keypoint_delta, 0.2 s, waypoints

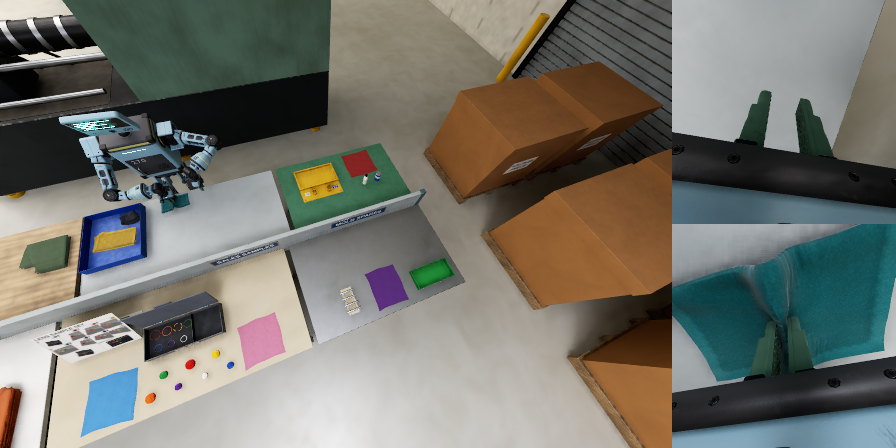R -1363 1793 1067, 0 100 0, -92 1 -39, 9. L -1066 1667 1141, 0 100 0, -21 0 98, 28. Base. Camera 1829, 5 90 44, 100 -6 0

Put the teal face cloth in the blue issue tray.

R500461500497500498505500501 L500500500 B500500500
